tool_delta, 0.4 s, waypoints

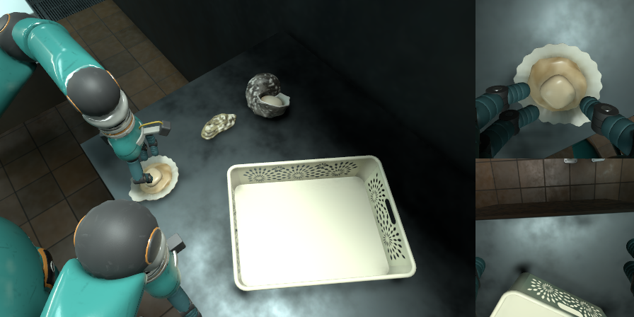R -109 519 73, 0 100 0, -62 0 79, 126, tips 0 -75 146, 12 74 147, -12 74 147. L -193 591 311, 9 100 1, 10 0 -100, 41, tips 0 32 146, 12 -31 147, -12 -22 147. Camera 1563, 0 88 48, 100 0 0

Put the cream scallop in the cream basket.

R500500500 L500500500500500500485t500492500i500508500m500508500
